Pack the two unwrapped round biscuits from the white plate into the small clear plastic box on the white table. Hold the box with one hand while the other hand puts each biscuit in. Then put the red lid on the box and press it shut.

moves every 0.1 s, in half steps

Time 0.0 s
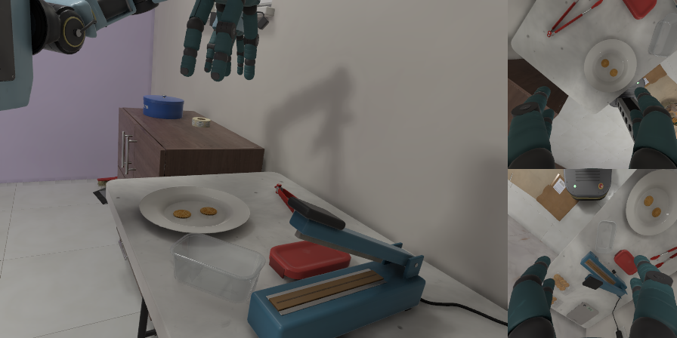C518 R489506365500600500526500597112t519434631i519566631m481566631r481434631e423469329 L483509467500600500473500404112t519566631i519434631m481434631r481566631e418470499

R499504496 L503502495
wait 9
L502502500500498500500
L501508506500492500500
L500520516500482500500e488524517
L497536530500470500500e481534523
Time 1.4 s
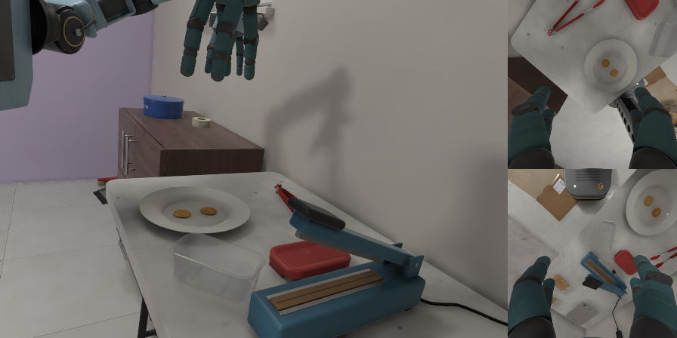C518 R489506365500600500526500597112t519434631i519566631m481566631r481434631e423469329 L483510468500600500477500403112t519566631i519434631m481434631r481566631e417471499

L495554538500458502500e476546530
L493574539499448502500e477558532
L493592532497440505500e479572534
L492608518497438505500e483586533
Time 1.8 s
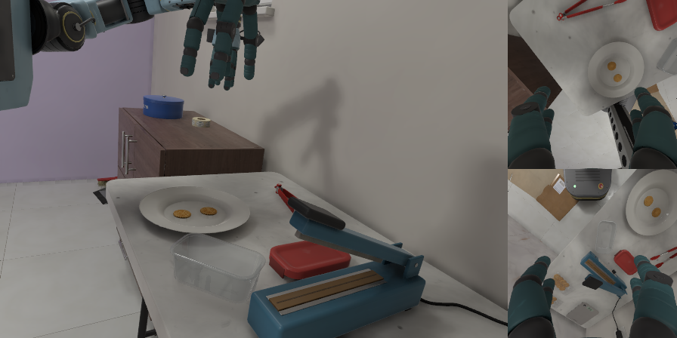C518 R489506365500600500526500597112t519434631i519566631m481566631r481434631e423469329 L481520474499600498503498400112t519566631i519434631m481434631r481566631e414478503

L493620497496438507500e494590526
L495626470497442507500e506588517
L499626443497446507500e514580509
L500616422501452506500e525568500
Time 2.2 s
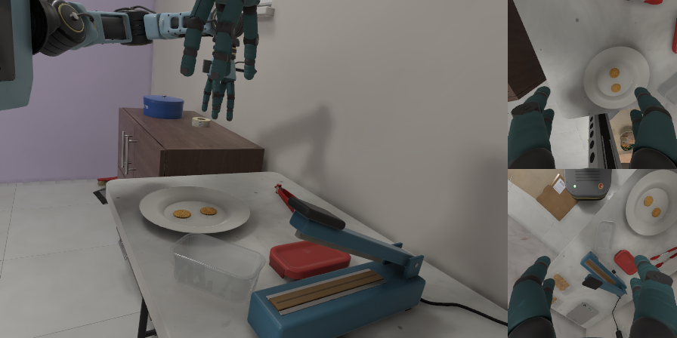C518 R489506365500600500526500597112t519434631i519566631m481566631r481434631e423469329 L480539473497600495535497406112t519566631i519434631m481434631r481566631e415493507

L500604405503460503500e531560491
Re499500515 L501588399504468501500e538544485
L499574402503474497500e539530483
L501558407505480495500e538516485
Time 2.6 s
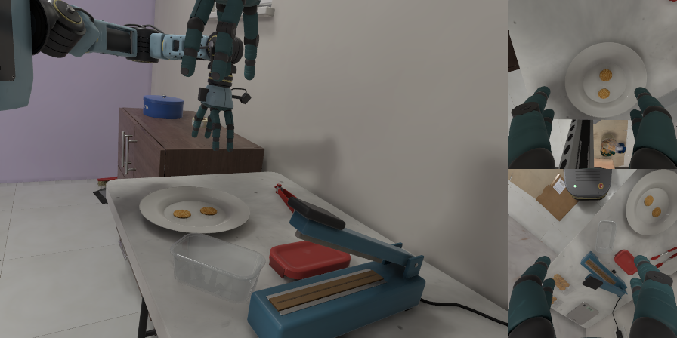C518 R489506365500600500526500597112t519434631i519566631m481566631r481434631e423469329 L480554459497600496553499415112t519566631i519434631m481434631r481566631e421503504

L497546418507484494500e533510484
L497532437507488494500e527504485
L498520455e515498492
L500512473
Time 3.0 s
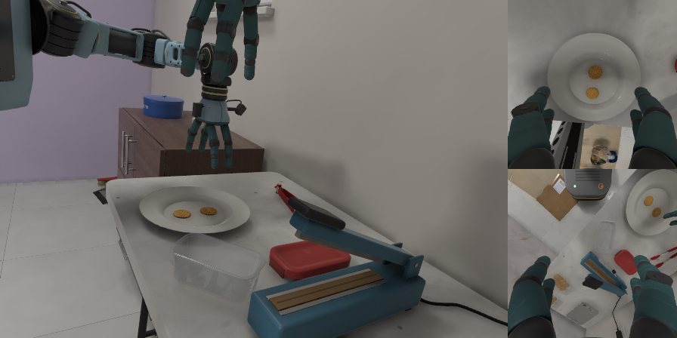C518 R489506365500600500526500597112t519434631i519566631m481566631r481434631e423469329 L480560448500600500559500419112t519566631i519434631m481434631r481566631e428505501

hold
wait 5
L501502496
hold
L503504495
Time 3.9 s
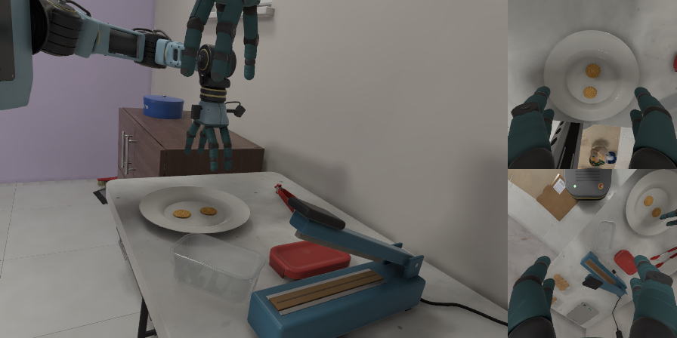C518 R489506365500600500526500597112t519434631i519566631m481566631r481434631e423469329 L479561446500600500560500420112t519566631i519434631m481434631r481566631e428504501

hold
hold
hold
hold
